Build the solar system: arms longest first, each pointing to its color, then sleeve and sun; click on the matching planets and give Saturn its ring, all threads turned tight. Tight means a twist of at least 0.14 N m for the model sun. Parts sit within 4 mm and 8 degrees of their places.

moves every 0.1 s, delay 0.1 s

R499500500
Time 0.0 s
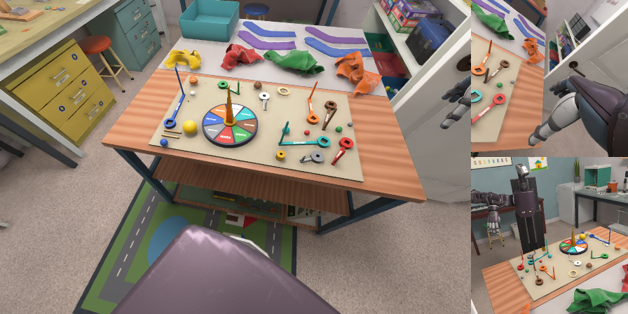C558 R611559317500600500559500581081t513490603i518589604m503590605r489590602l476588586e608520231

hold
Ri501500500r500491501l500498501
Rm501500500r500464495l502480506
Ri502500500m502500500r502446473l505455497
Rr502457456l506449473
Rl503468461
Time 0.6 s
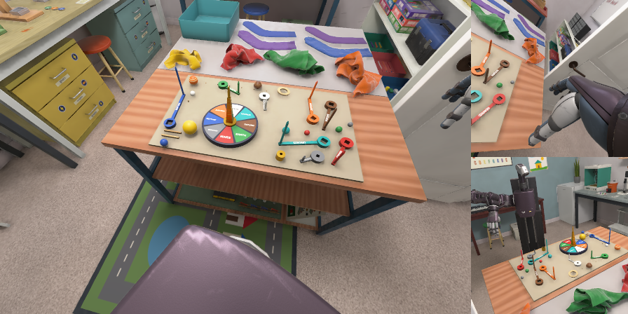C558 R611559317500600500559500581081t513490603i519589604m505590605r490543587l479554589e608520231

Rl502489471
Rl501499488
Rt500501500i500499500m500499500r500500496l501500495
R498497500t500512501i500485501m500488500l500501496
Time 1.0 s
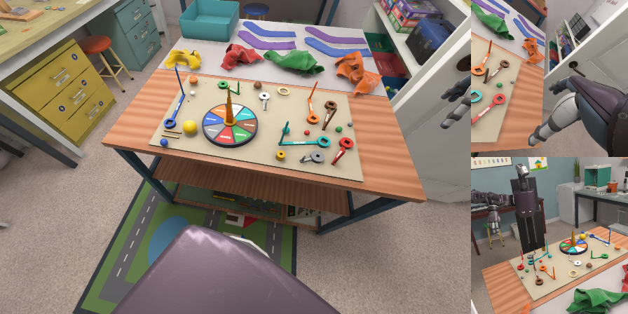C558 R611559317500600500559500581081t513489603i520589604m505590605r491533559l482532553e608520231

R498492499t500512501
R498490499t500512501m500488500
Rt500505500m500495500
Rm500499500
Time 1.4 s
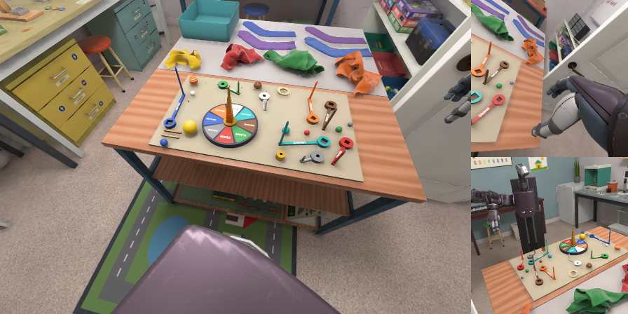C558 R611556317500600500559500581060t513502605i520574605m505577605r491533556l482533550e607518231

Rt500511500i500495500m500496500r500501498l500500499
Rt500502500i500499500m500499500r500500499l501500500
Ri500501500m500498500
Rt500496500r500500501
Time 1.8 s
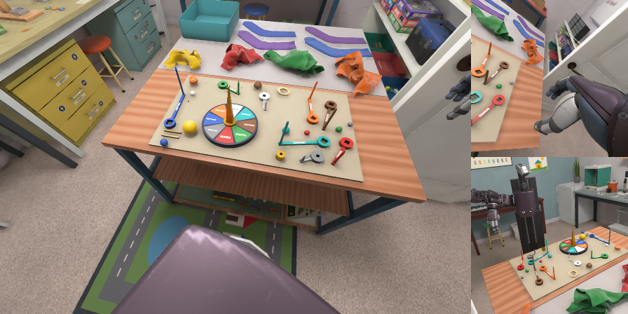C558 R611556317500600500559500581052t513508605i520572605m505574605r491534555l482533550e607518231

R498501500i500501500
hold
R497501500
hold
hold
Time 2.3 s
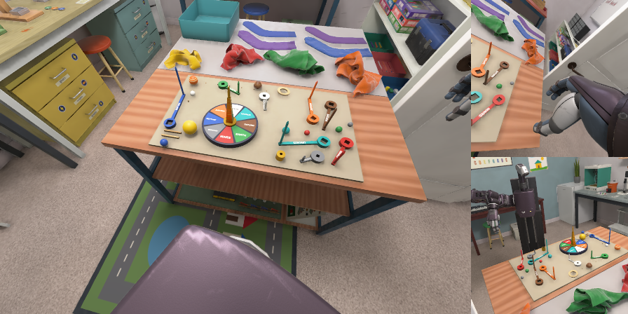C558 R611556317500600500559500581056t513505605i520574605m505574605r491534556l483533550e607518231

hold
B500501501
B496509507
B491523518
B485538529
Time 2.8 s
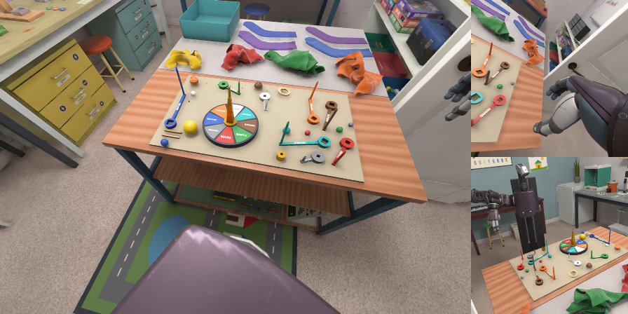C558 R610557317499600500559500581056t513505605i520574605m505574605r491534556l483533550e604518233

B481549537
B479553539
B480549537
B483541532
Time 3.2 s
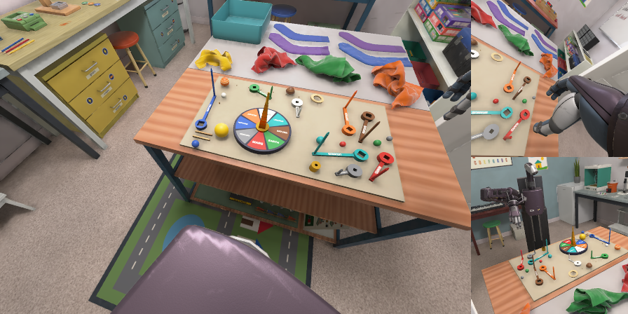C558 R610556317500600500559500581056t513505605i520574605m505574605r491534556l483533550e605518233

B489528523
B495514511
B498510507
B496519514
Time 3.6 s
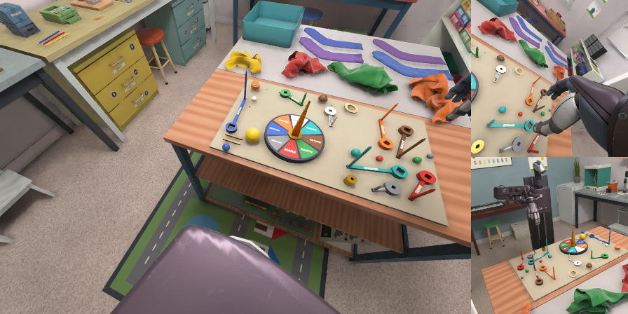C558 R611556317500600500559500580056t513505605i520574605m505574605r491534556l483533550e608518231

B493535526
B490549535
R491498504 B489555539
B489554538
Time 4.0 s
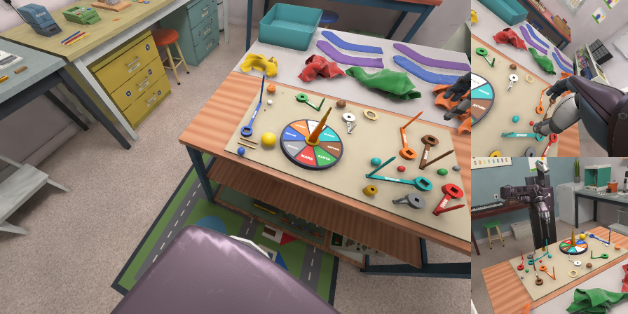C558 R610556318500600500559500581056t513505605i520574605m505574605r491534556l483533550e604518235

B491546533
B493534525
B496519514
hold
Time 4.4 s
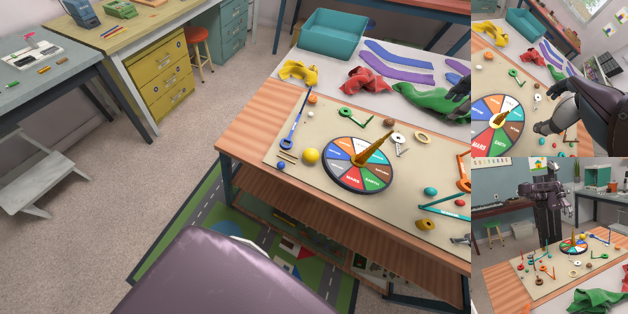C558 R611556317500600500559500581056t513505605i520574605m505574605r491534556l483533550e608518231

hold
hold
hold
hold
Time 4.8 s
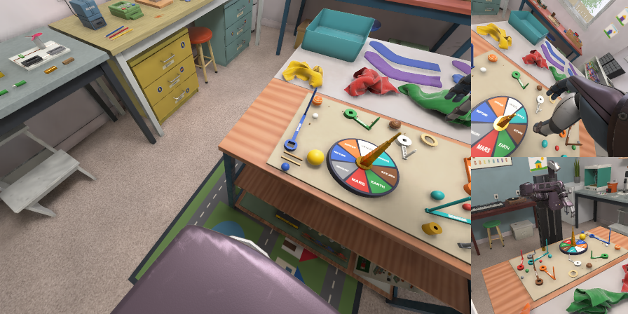C558 R611556317500600500559500581056t513505605i520574605m505574605r491534556l483533550e607519231

hold
hold
hold
R493505502501502501500
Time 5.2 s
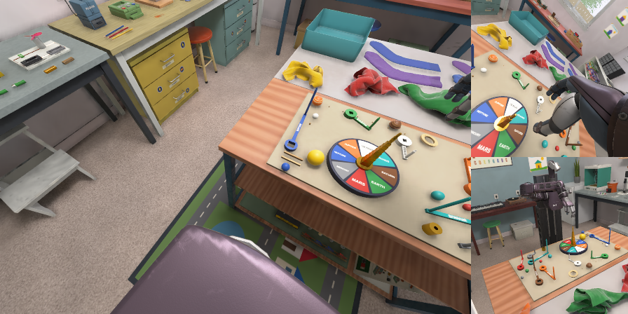C558 R611556317500600500559500581056t513505605i520574605m505574605r491534556l483533550e607518231

R485512505501505501500
R475521509502508502500
R469526512503511503500
R463531514504513504500e490496522
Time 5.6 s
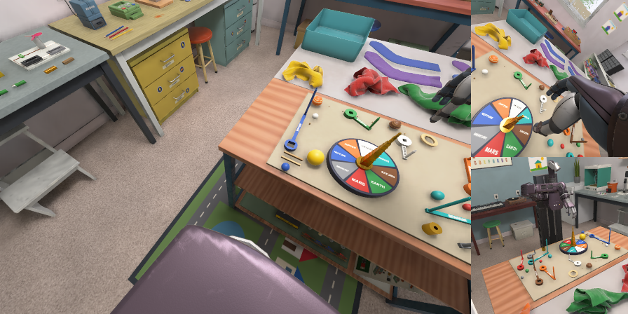C558 R605562320498600502565500576056t513505605i520574605m505574605r491534556l483533550e606520236

R461534515504514504500e487495527
R460534515505514504500e486499530
R460535514505514504500e483500532
R460534514505514504500e479500534
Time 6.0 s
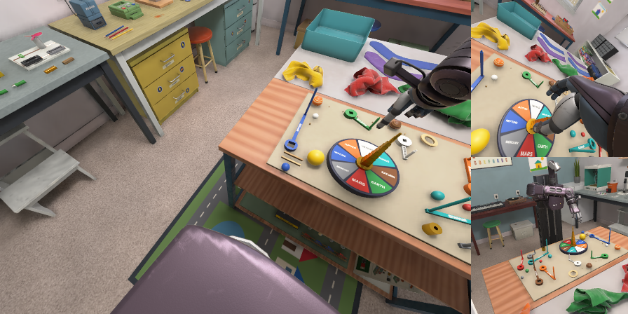C558 R589575326493599509579500562056t513505605i520574605m505574605r491534556l483533550e601520248

R460534515505514503500e474499537
R460534515506514503500e473505537
R460534514506514503500e473512536
R460535514506514503500
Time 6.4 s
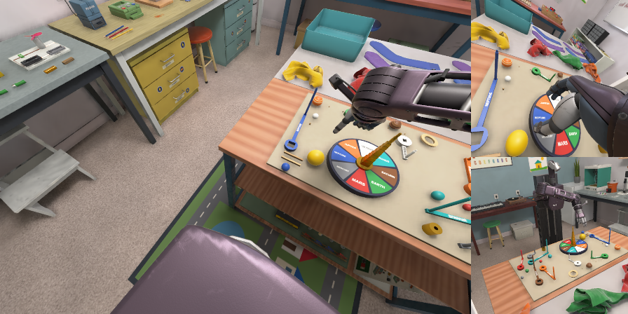C558 R574589332491598518589500546056t513505605i520574605m505574605r491534556l483533550e590522263

R460534514506514502500e469521535
R461532514506513502500e465519533
R463530513505512501500e468524528
R472524510504510501500e479529519
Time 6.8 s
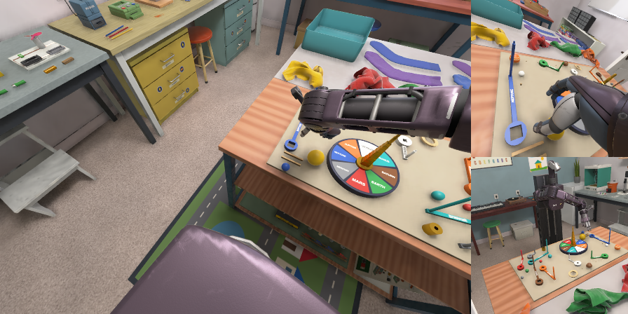C558 R558602338492596527596500528056t513505605i520574605m505574605r491534556l483533550e577532276

R480517506503507501500
R490509503
R496503501501501500500
hold
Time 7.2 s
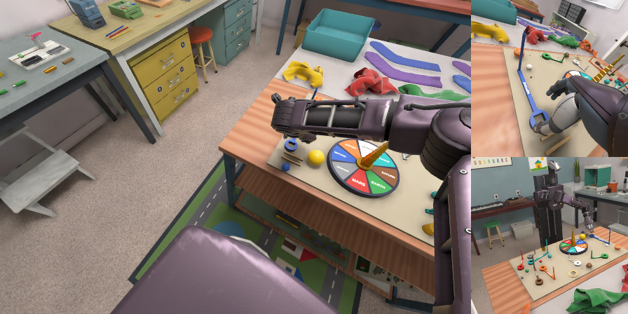C558 R551608341494595531598500520056t513505605i520574605m505574605r491534556l483533550e573538279

hold
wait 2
R500501499
hold
hold
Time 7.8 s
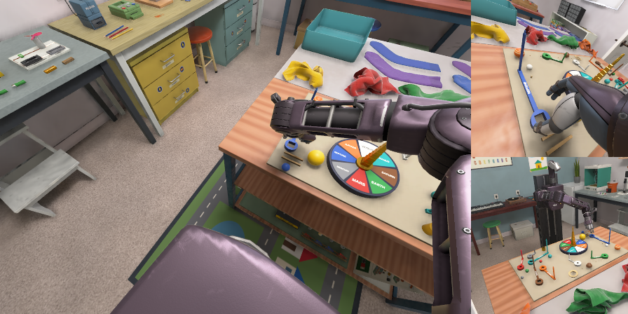C558 R552608341494595531598500520056t513505605i520574605m505574605r491534556l483533550e574538279

hold
R499509498
R499518496
R498525496e502519500
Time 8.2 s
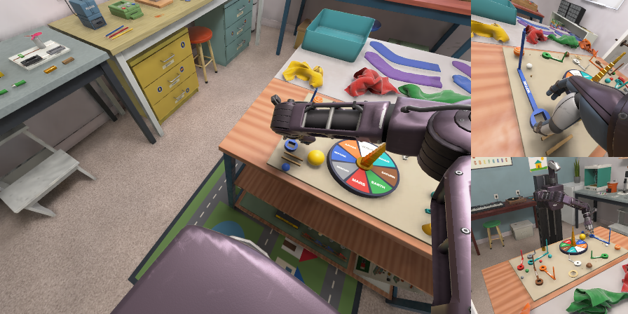C558 R552611340494595531598500520056t513505605i520574605m505574605r491534556l483533550e574540279

R499526497t500504500i500495500m500495500e502522501
R499522498e500518500
R499516499t500504500i500495500m500495500e501511499
R499509500t500504500i500495500m500495500
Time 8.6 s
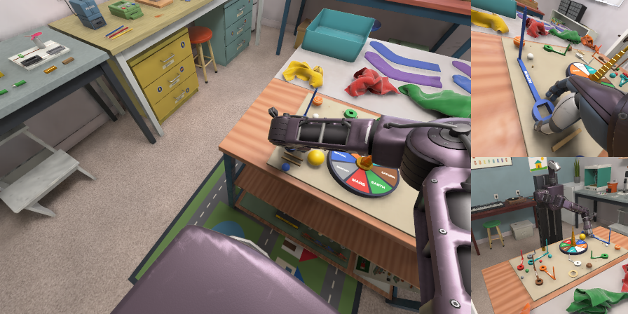C558 R551620339494595531598500520048t513509605i520569605m505569605r491534556l483533550e574548280

R499504500t500504500i500495500m500495500
Rt500504500i500495500m500495500
Rt500504500i500495500m500495500
Rt500499500i500500499
Ri500501500m500495500
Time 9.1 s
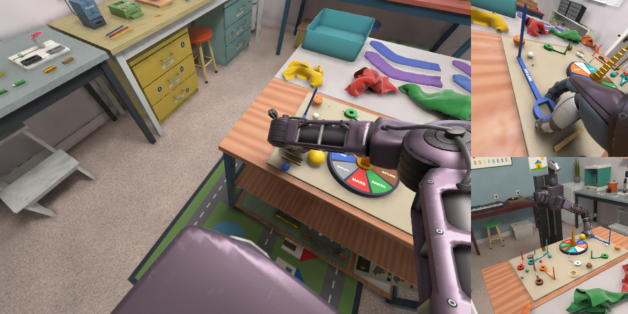C558 R552620339495595531598499520042t513511605i520565605m506566605r491534556l483533550e573548280

Rm500495500
hold
Rm500497500
Rt501518497i499491499m499491498r500500499l500500499
Rt503536489i498482496m499483494r500500497l500500498
Rt505546480i498475493m499476491
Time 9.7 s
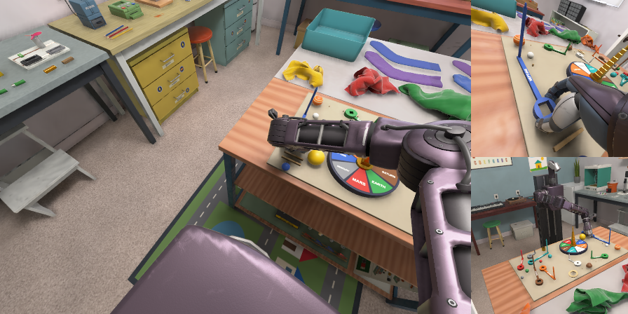C558 R551620339495595531598499520038t513514604i520564605m506565605r492534555l482533549e573548280

Rm499476491l500500498
R499497499t505544479i497473491m499474490r500500498l501500498
R500488499500499501500r500500498e504486499
R504477498500496501500t505542481i496475492m498476491r500500498l500500498e509475495
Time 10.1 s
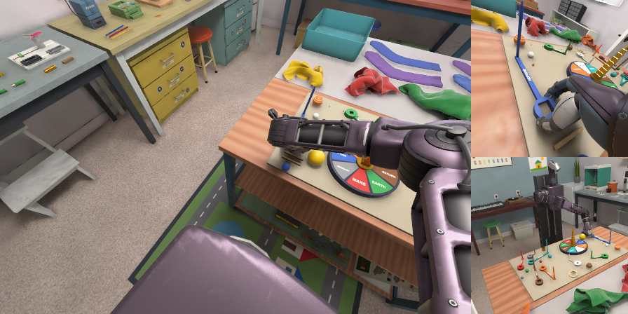C558 R551618339494595531598500520037t512514604i521563605m508564605r492534552l483533547e574547279

R510469496500491500500t505536487i497480495m497480494r500500498l500500498e515465490
R517467494500486500500t505534488i497482495m497482494r500500498e524464482
R521468492500483500500r500500498l500501498e530467475
R523472492500482500500r500501498e532474471
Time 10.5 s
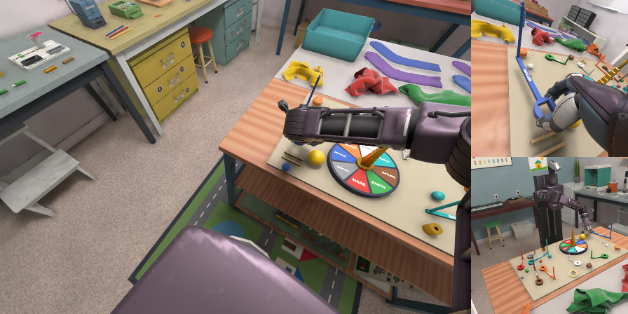C558 R557606337488595529593500536037t513514604i520563605m505564605r492533550l482533545e583534273

R523475492500481500500e530476469
R524476492500480500500
R523477491500481500500
R523478491500481500500r500501499l500501499
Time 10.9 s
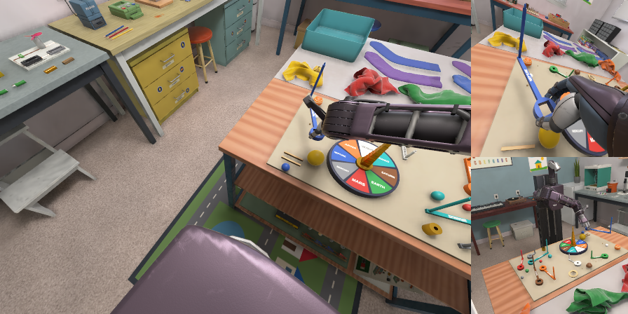C558 R567596334481595525580500560037t513514604i520563605m505564605r492534548l482534544e594527260

R523478492500481500500
R523479492501481500500e517485466
R524479492501481500500
R524480492500481499500
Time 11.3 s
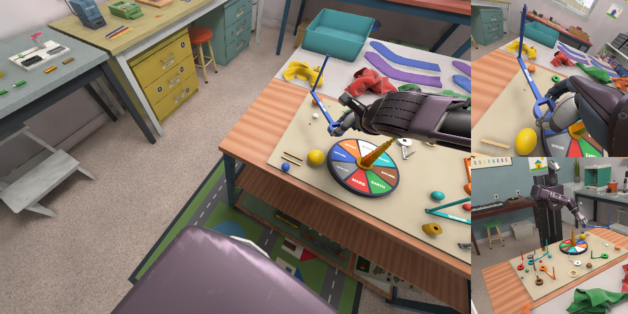C558 R576587330475595520561500579037t513514604i520563605m505564605r492535547l482535543e602521247

R523480492500480499500r499501499
R523482492500480500500t504536487i498480495m499481494
R523483492500481500500
R523484492500481499500t503534488i498481495m500482494
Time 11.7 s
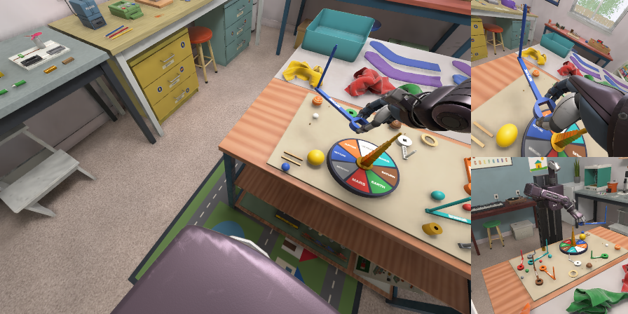C558 R586579327471595512538500592037t513514604i520563605m504563605r491536547l482535543e606519237

R522486492500481499500
R523488491500480500500
R523491491500480500500
R523495490500480500500
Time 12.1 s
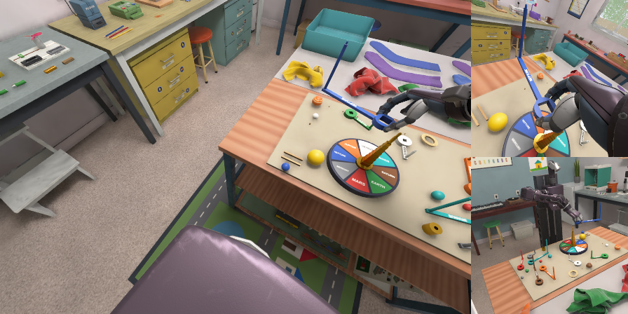C558 R596573323469595504513500599037t513514604i520563605m506563605r491536547l482535543e610527232

R522499490500480500500t502537487i498480495m499481494
R519502491500483500500t502534488i498481495m499483494
R514504493501487499500t503539485i498479494m499480493
R508504496501491499500t504542482i498476493m499478492
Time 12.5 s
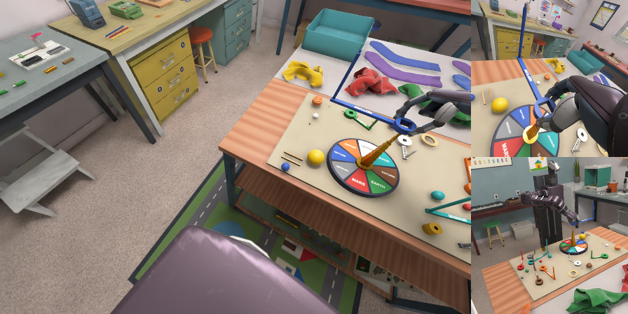C558 R604574320468595497490499599037t513514604i520563605m505563605r491536547l482535543e611534233

Rt503536487i498480494m500481493
Rt503534488i498481495m500482494
hold
hold
hold
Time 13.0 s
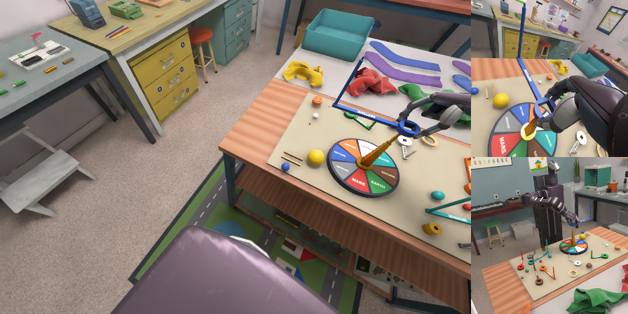C558 R605574319469595497486499599037t512514604i520563605m505563605r491536547l482535543e611535233

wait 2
Re499494499
R498500499
hold
R498501500
